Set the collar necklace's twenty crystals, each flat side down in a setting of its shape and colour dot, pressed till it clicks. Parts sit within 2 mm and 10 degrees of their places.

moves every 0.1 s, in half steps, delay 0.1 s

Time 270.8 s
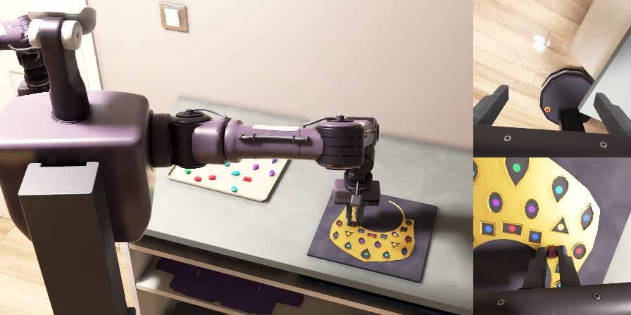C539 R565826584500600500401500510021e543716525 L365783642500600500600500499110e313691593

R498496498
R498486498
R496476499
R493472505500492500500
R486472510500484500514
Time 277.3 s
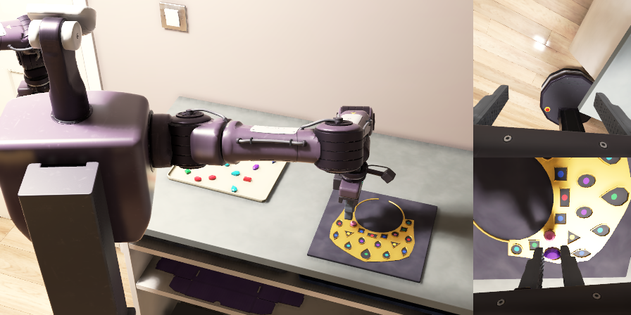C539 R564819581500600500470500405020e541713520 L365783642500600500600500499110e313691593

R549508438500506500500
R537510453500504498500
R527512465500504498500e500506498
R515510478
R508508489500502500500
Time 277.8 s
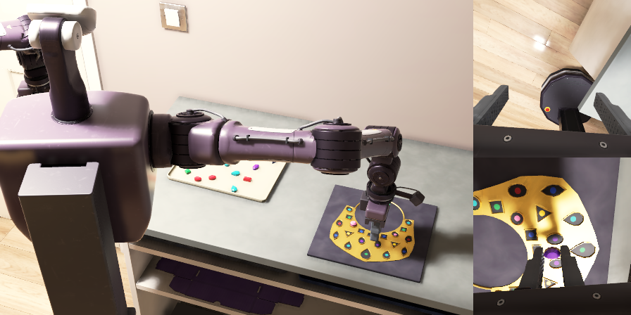C539 R577822566500600500466500406020e540711516 L365783642500600500600500499110e313691593

R503504492
hold
hold
R496506499
R496512499
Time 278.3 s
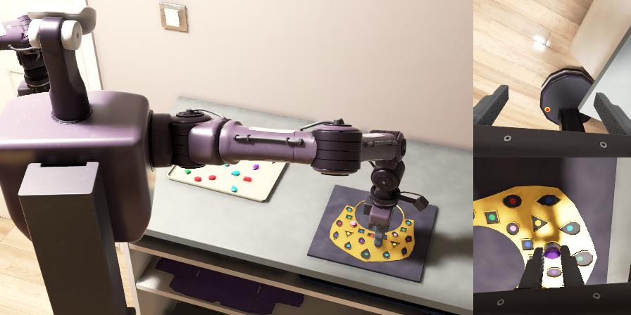C539 R579823565500600500465500406020e540712516 L365783642500600500600500499110e313691593

R498510500500498500500
R498506500
R498504498
R498504498
R498508498
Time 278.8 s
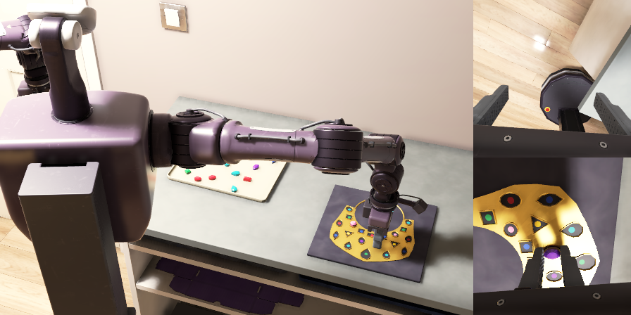C539 R578826565500600500466500406020e540712517 L365783642500600500600500499110e313691593

R498512498
R498516498
R498518498500500500500
R496518497
hold
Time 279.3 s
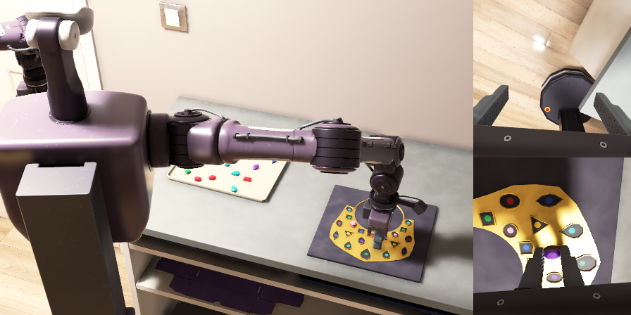C539 R578826565500600500465501406020e541713518 L365783642500600500600500500110e313691593

R496510497
R496502497
R496498497
R496494497
R496492497
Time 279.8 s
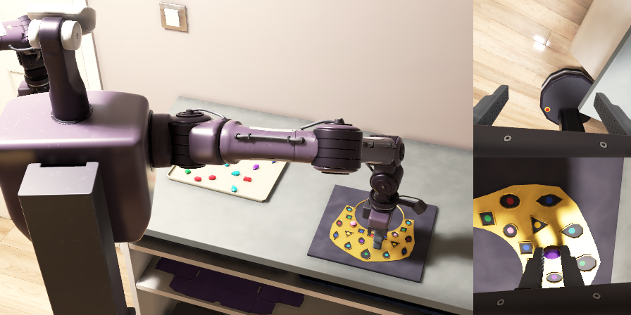C539 R578826565500600500465500406020e540712517 L365783642500600500600500499110e313691593

hold
hold
hold
R500500500
R500502500500500500510
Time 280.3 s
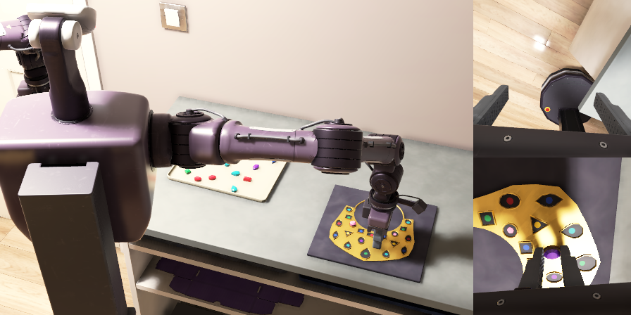C539 R578826565500600500465500406020e540712517 L365783642500600500600500499110e313691593

R498500498500500500506
hold
hold
hold
R498488498
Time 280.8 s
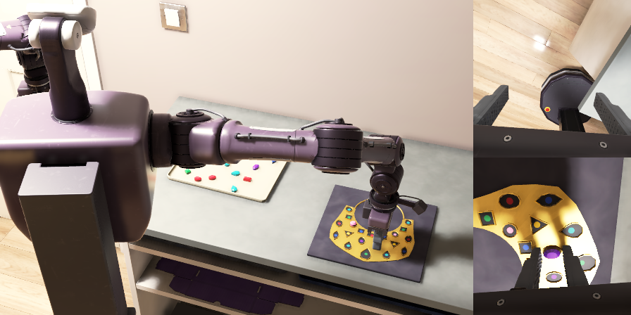C539 R578826565500600500465500406026e540712518 L365783642500600500600500499110e313691593

R498476500
R491472505
R482474514500502500503
R470478530
R457482544
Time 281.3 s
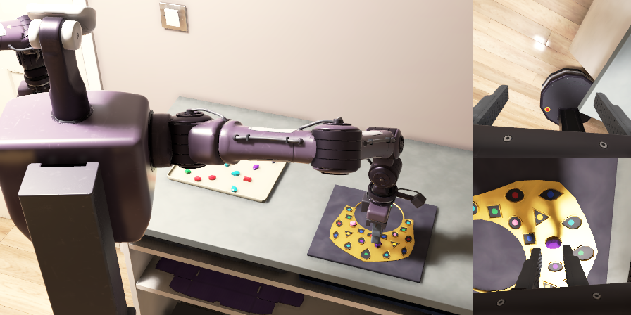C539 R577821567500600500465500406026e540711516 L365783642500600500600500499110e313691593

R443488559500502500500e508516517
R432492569e511522526
R429496575500502500500
R429498573500502500500
R429498573500502500500
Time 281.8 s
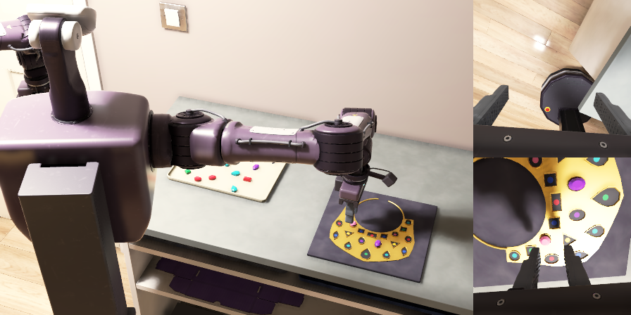C539 R561818584500600500463500407029e542714521 L365783642500600500600500499110e313691593

R429498573500502500500
R427498575
R427498575500502500500
R429498575
R429498573500502500500
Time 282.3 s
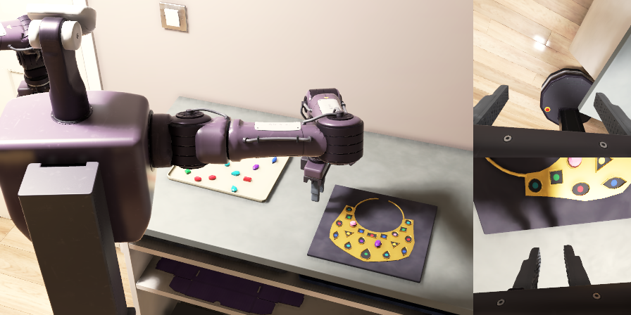C539 R542818605500600500461500408029e544720537 L365783642500600500600500499110e313691593

R429498573500504500500
R429498573
R429498573
R429498573502502500500e476516587
R429498573
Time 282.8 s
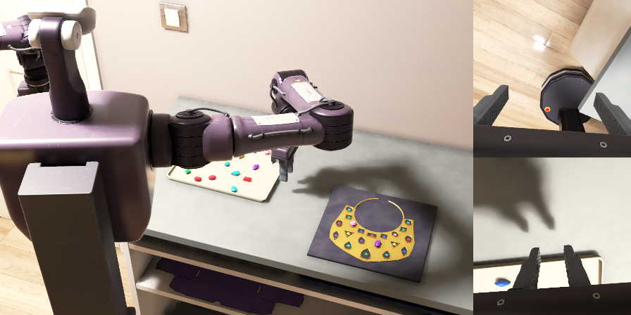C539 R522819626500600500459500409029e542728558 L365783642500600500600500500110e313691593

R429496573500502500500
R427502573500502500500e453508592
R429504573e447494591
R438508564502502500500e449492578
R450512552
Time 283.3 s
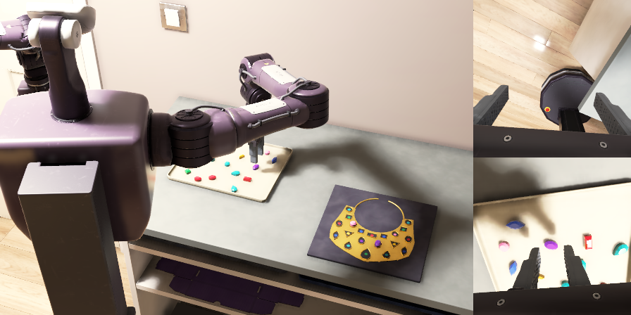C539 R503819647500600500458500409029e531729582 L365783642500600500600500500110e313691593

R462516537500502500500
R472520526500502500500
R482518516
R489514509
hold
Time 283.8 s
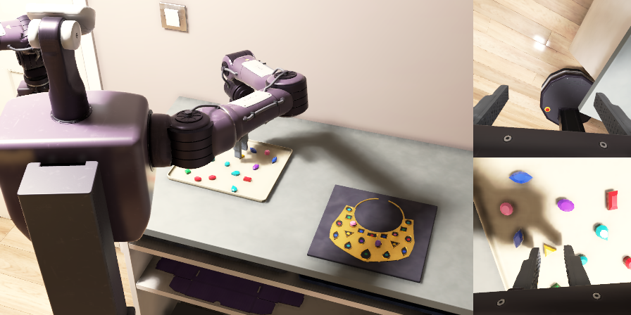C539 R493824657500600499456499410029e521731593 L365783642500600500600500500110e313691593

R498500498
hold
hold
R500506498
R500512498
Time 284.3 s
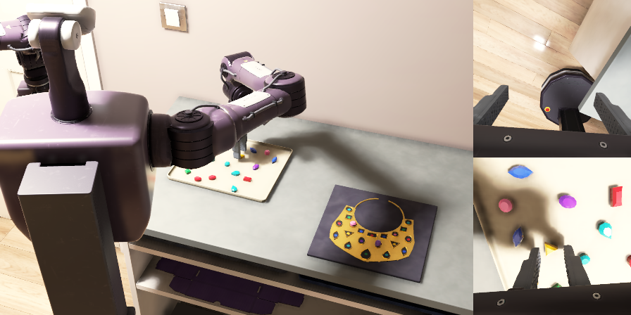C539 R493826658500600500456500410029e521732594 L365783642500600500600500500110e313691593

R500512498
R500506498
hold
hold
R498498498500502498471
hold
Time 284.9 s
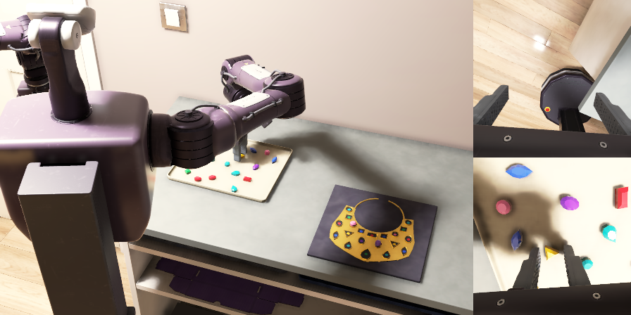C539 R493828658500600500456500410029e520733594 L365783642500600500600500499110e313691593

hold
hold
hold
hold
hold
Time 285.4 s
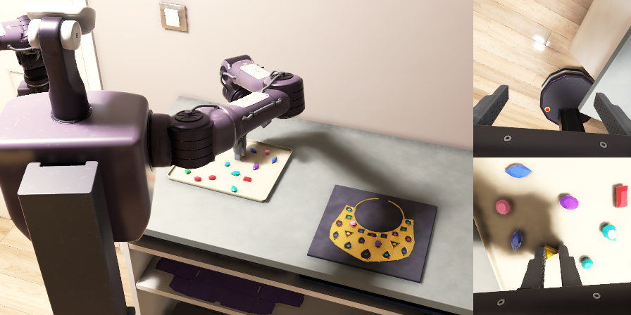C539 R493828658501600500455500410016e520733594 L365783642500600500600500499110e313691593

hold
R500492498
R501480496
R503470492
R508468485500498500500
R518470472
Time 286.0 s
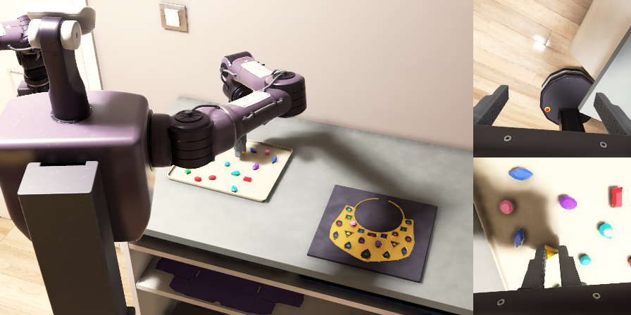C539 R493824657501600500455500410016e521732593 L365783642500600500600500499110e313691593

R532474456
R547482438500498500500
R559488426
R564494416500498502500
R567498414
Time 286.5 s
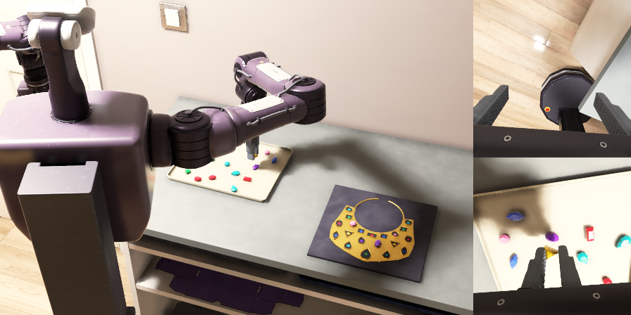C539 R504819644501600500457501410016e533728580 L365783642500600500600500499110e313691593

R566498416500498500500
R564498416498496500500
R564500416
R564500416500498500500
R564498416
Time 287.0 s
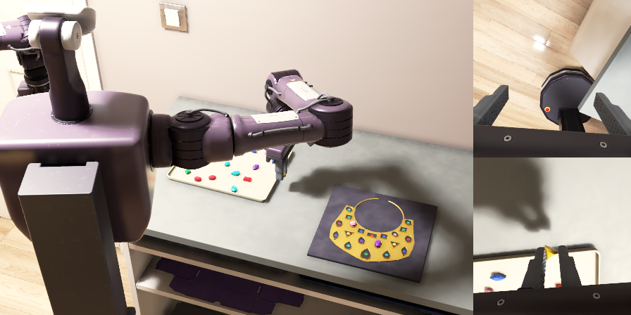C539 R523819621500600500459500409016e543725555 L365783642500600500600500499110e313691593

R565498414500498500500
R564498416
R564498416500498500500
R564498416e492490426
R566500416500498498500e486490429
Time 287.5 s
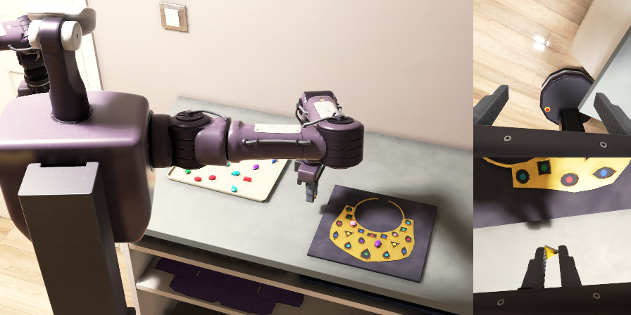C539 R541819598500600500461500408016e544720530 L365783642500600500600500499110e313691593

R562506422500496498500
R552508431
R542508447
R530512460500498500500
R520514473
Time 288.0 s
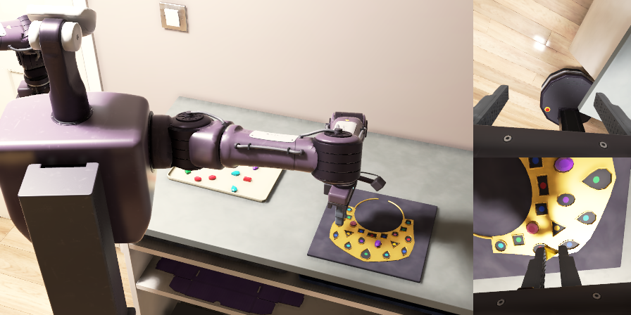C539 R557820579500600500463500407016e540716516 L365783642500600500600500499110e313691593

R510510483
R503506490
hold
R498498498
hold
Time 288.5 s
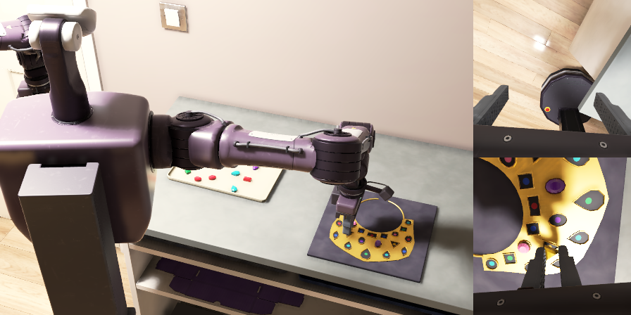C539 R560823575500600500464500407016e540715514 L365783642500600500600500499110e313691593

hold
R500506500
R500512502
R498510502
R496506497
R499504496
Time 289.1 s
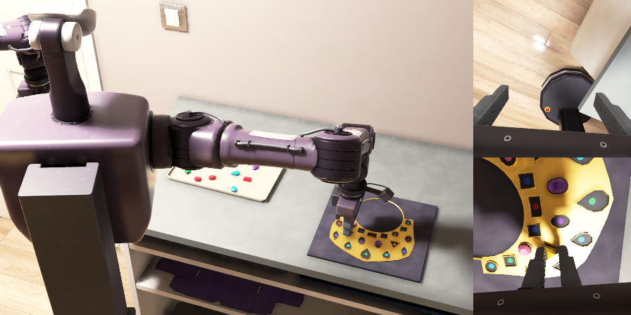C539 R561825576500600500464500407016e540716516 L365783642500600500600500500110e313691593

R498504498
R498508498
R498512498
R498516498
R498518498
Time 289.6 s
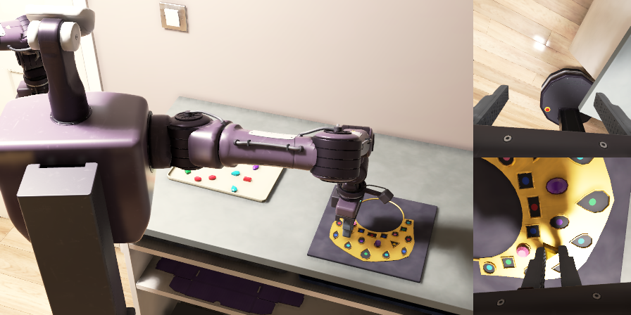C539 R561826575501600501464501407016e540716516 L365783642500600500600500499110e313691593

R498518498
hold
R498510498
R498504498e500508498
R498498498
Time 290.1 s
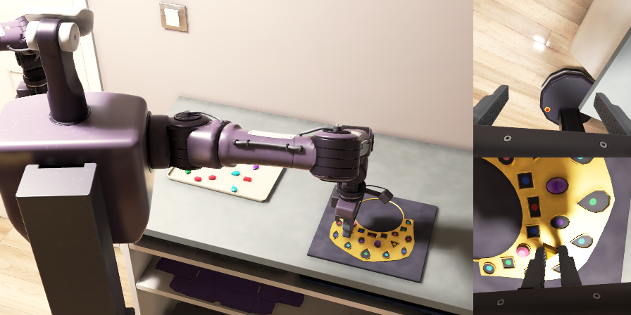C539 R561826575501600500464501407016e540716517 L365783642500600500600500499110e313691593

R498494498
R498492498
hold
hold
hold
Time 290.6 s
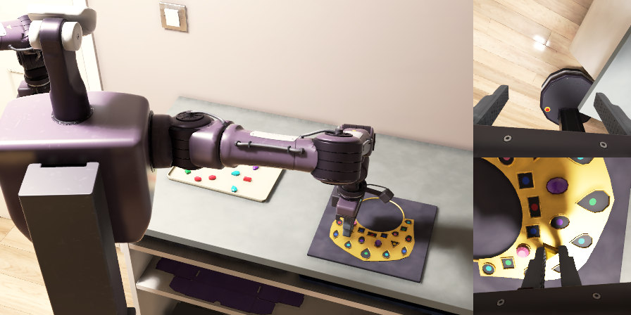C539 R561826575500600500464500407016e540717516 L365783642500600500600500500110e313691593

hold
R498500498
R498502498500500500510
R498502498500500500505
hold
hold
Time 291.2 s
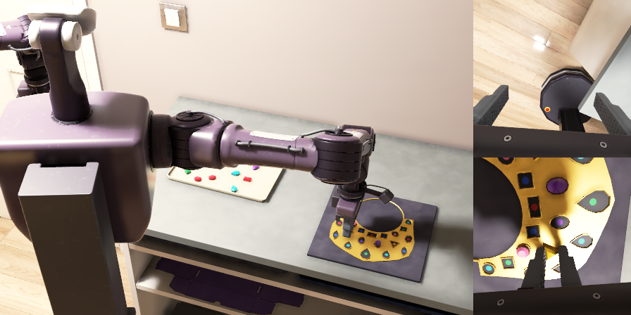C539 R561826575500600500464500407016e540717516 L365783642500600500600500499110e313691593

R498496498
R498486498
R496476499500498500500
R493472505500492500500
R488474516500486500500
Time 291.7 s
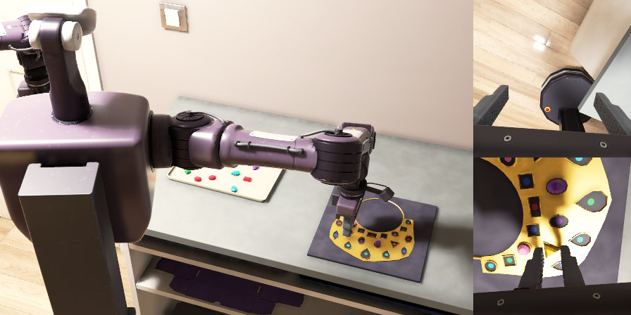C539 R561824575500600500464500407021e540716515 L365783642500600500600500499110e313691593

R479478535500478500503
R469484550500470500500
R460488567500468500500
R452492580500468500500
R450494586500468500500
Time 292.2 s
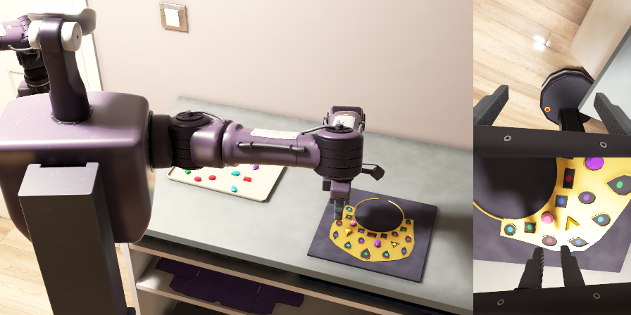C539 R554819587500600500486500401021e542717521 L365783642500600500600500499110e313691593

R450496586500468500500
R450498584500470498500
R450498584502470498500
R452498586502468500500
R452498584500468500500e491520592
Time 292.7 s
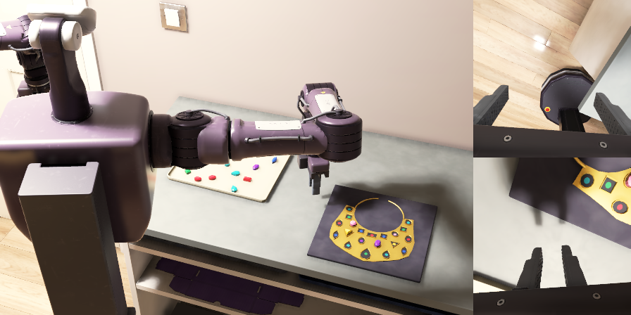C539 R541818611500600500516500401024e544723542 L365783642500600500600500499110e313691593

R450498586500468500500e483516593
R450498586500468500500e477512594
R450502584500468500500
R452502584502468498500
R455508572502468498500
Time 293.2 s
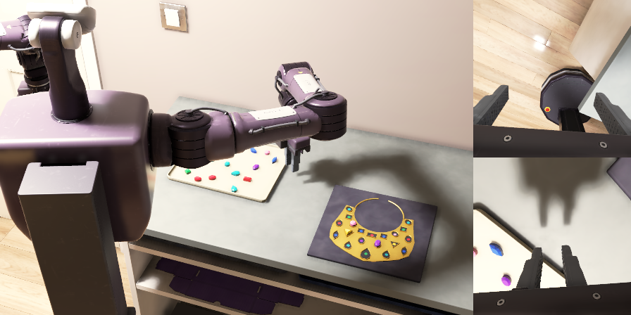C539 R527819636500600499546500411024e539727567 L365783642500600500600500499110e313691593

R463512559500470500500
R472516544500472500500
R479518531502474500500
R487518518502482500500
R493514509502488500500
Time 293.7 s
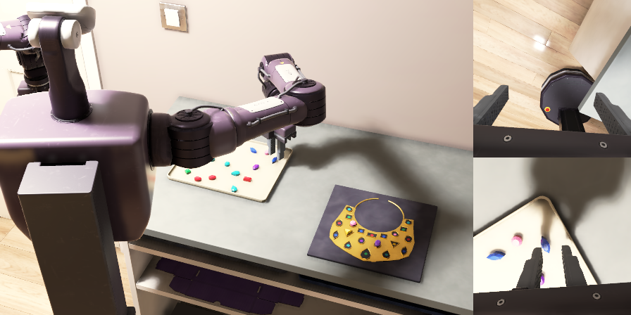C539 R518823651500600500569500428024e531730582 L365783642500600500600500500110e313691593

hold
R498500500
R498498498500500498500
hold
hold
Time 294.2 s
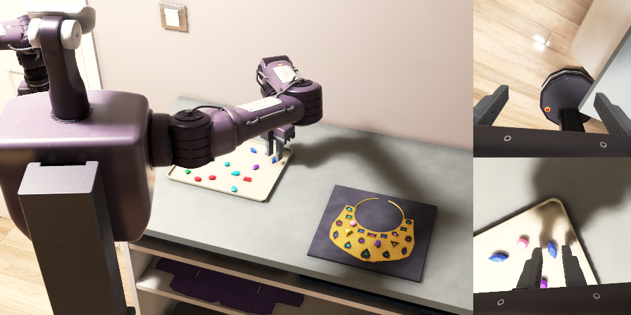C539 R517825653500600500573500432024e529731584 L365783642500600500600500500110e313691593

R498504498
R498510498
R498510498
R498508498
hold
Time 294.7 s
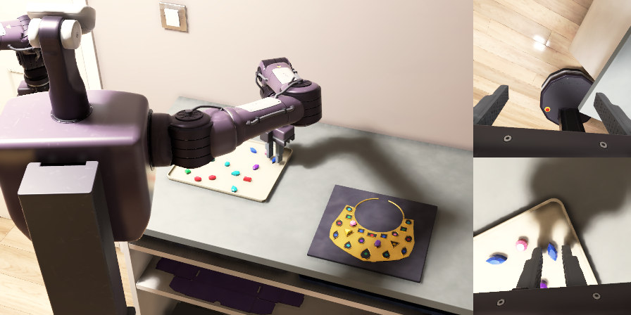C539 R517827653500600500573500432024e529732584 L365783642500600500600500500110e313691593

hold
R498496498500500500476
hold
hold
hold
hold
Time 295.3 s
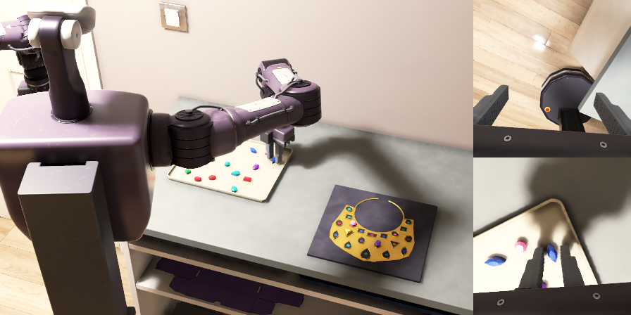C539 R517828653500600500573500432013e529732585 L365783642500600500600500499110e313691593

hold
R498496498
R498486498
R499474496
R504468488
R509468477500498500500
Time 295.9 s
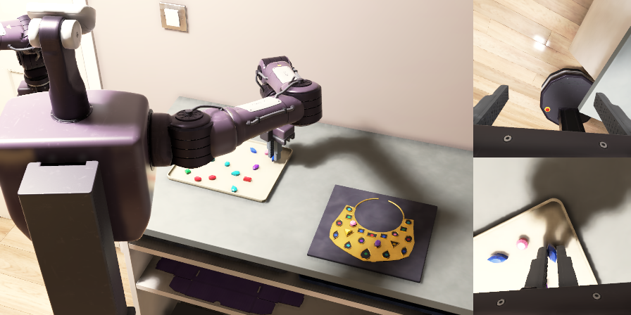C539 R517825653500600500573500432011e529731584 L365783642500600500600500499110e313691593

R516472456500496500500
R525478437500496500500
R536484416500496502500
R542490403500494502500
R543496397500494500500
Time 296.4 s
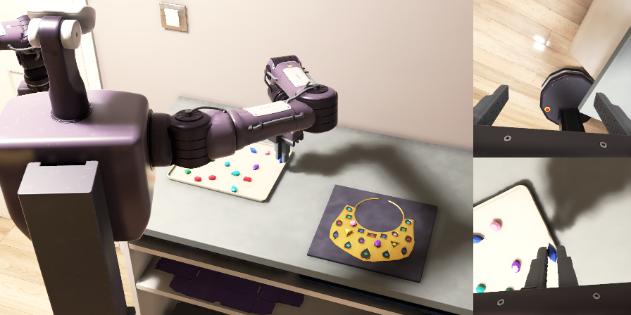C539 R524819639500600500575500434011e538728570 L365783642500600500600500499110e313691593

R543498399500496500500
R543498399498496500500
R543498399498494500500
R543498399500494500500
R543500397500496500500e497484407 Le504500503
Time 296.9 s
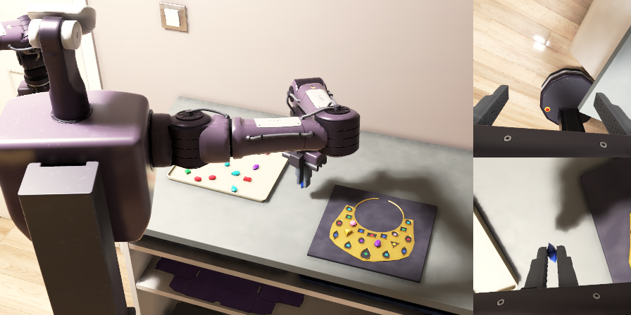C539 R536818612500600500578500438011e544723543 L365783642500600500600500499110e313691593

R543502397500496500500e491488410
R542502401500496500500
R537506410500494500500
R531510426500494500500
R524512445500496500500
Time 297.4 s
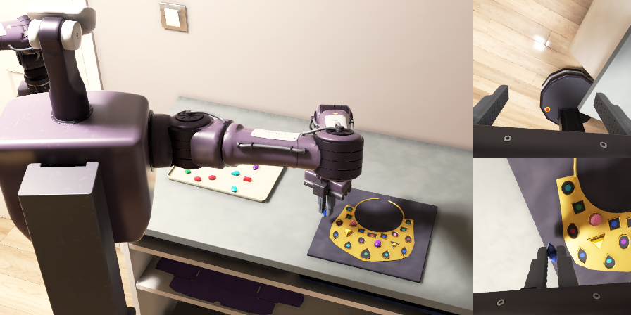C539 R548819585500600500581500442011e541717518 L365783642500600500600500499110e313691593

R516512460500498500500
R510510473500498500500
R506508485500498500500
R501504492
hold
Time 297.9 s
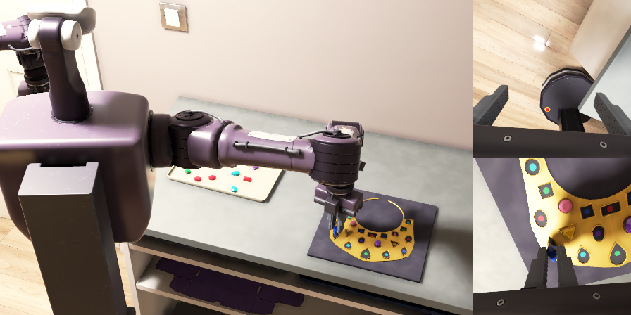C539 R553823575500600500583500444011e539715513 L365783642500600500600500499110e313691593

hold
R498506498
R498512500e503510505
R498510500
R498506500
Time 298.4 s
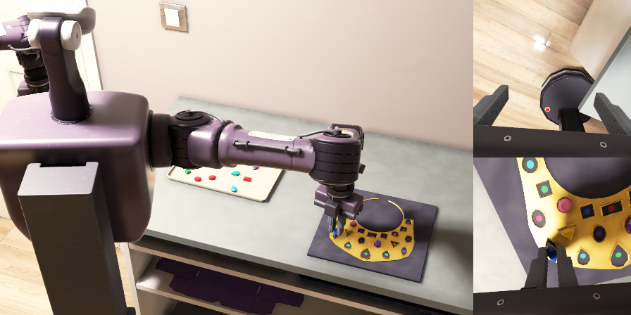C539 R553825575500600500583500444011e539716513 L365783642500600500600500499110e313691593

R496504497
R496504497
R498508498
R498512498
R498516498
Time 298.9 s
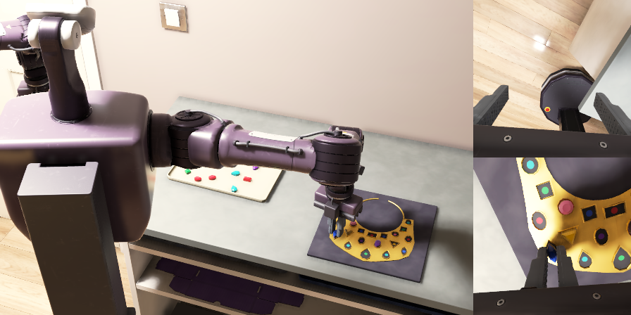C539 R553826575500600500583500444011e540716514 L365783642500600500600500499110e313691593

R498518498
R498518498
hold
R498510498
R498504498
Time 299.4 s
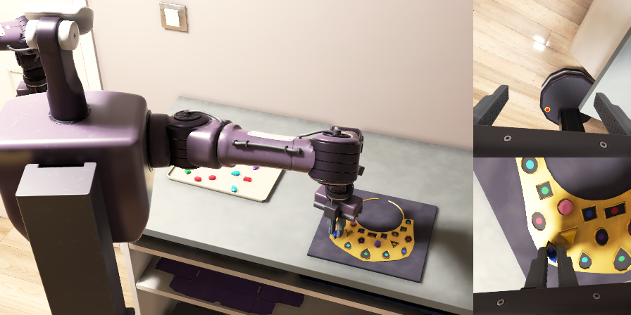C539 R553826575501600500583500444011e540716514 L365783642500600500600500499110e314691594

R498498498
R496494497
R496492497
hold
hold
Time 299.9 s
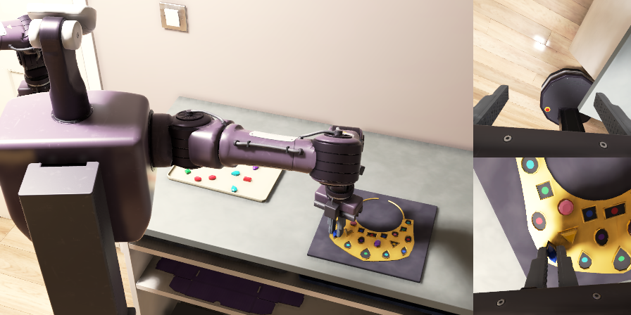C539 R553826575500600500583500444011e539716514 L365783642500600500600500500110e313691593

hold
hold
R500500498
R500502498500500498510
R498502498500500498505
hold
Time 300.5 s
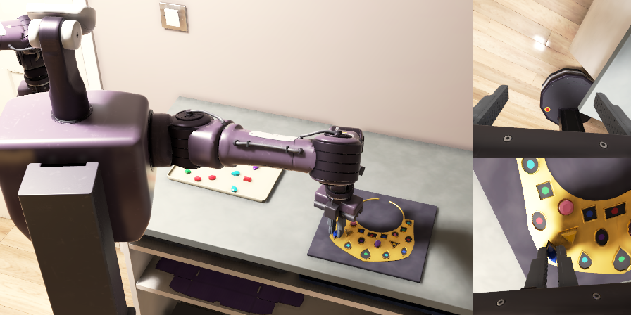C539 R553826575500600500583500444011e539716514 L365783642500600500600500500110e313691593

hold
hold
hold
R498496498
R498486498
R498476500
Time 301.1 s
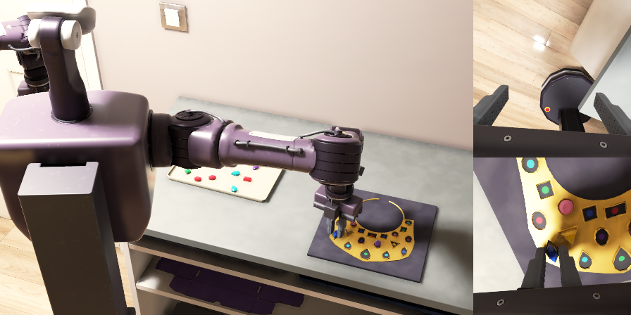C539 R553826575500600500583500444016e539716514 L365783642500600500600500499110e313691593

R491472505500498500500
R480474511500494500507
R464478523500490500500
R449484535500488500500
R433490547500486500500e514516540
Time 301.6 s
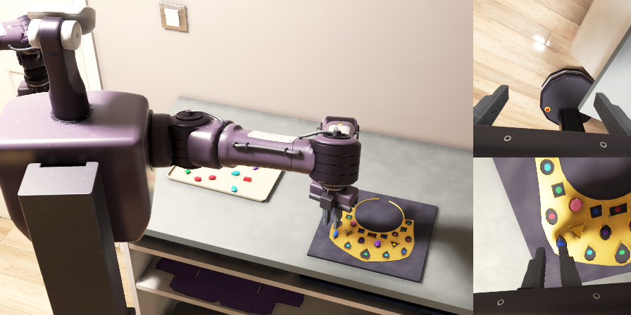C539 R549820578500600501585500448018e539715513 L365783642500600500600500499110e313691593

R421492556500486500500e517522553
R415494559500488500500e517520563
R415498559500488500500
R415498559500488500500
R415498557500488500500
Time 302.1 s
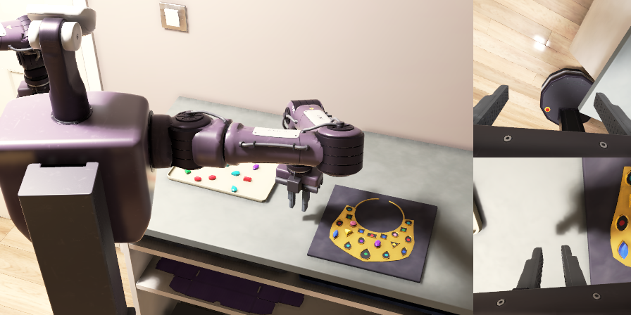C539 R528818593500600500591500459023e543720527 L365783642500600500600500499110e313691593

R415498559500486500500
R417500559500486500500
R417502559500488500500
R417504557500488500500e482516602
R426508550500486500500
